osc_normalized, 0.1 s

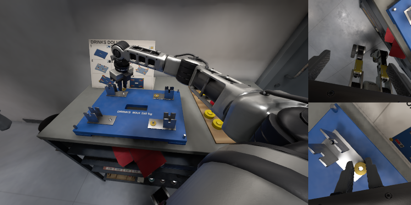R 616 -173 935, 25 9 -96, 35 -94 0, 23. L 359 179 1108, 0 0 -100, 0 -100 0, 110. Base. Head -34 42. Camera 109 -47 1260, 62 -42 -67, -56 -83 0

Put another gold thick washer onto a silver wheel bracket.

[-0.010, 0.007, -0.001, 0.000, 0.000, 0.000, 1.00, 0.000, 0.000, 0.000, 0.000, 0.000, 0.000, -1.00, 0.000, 0.000, 0.000, 0.000, 0.000]
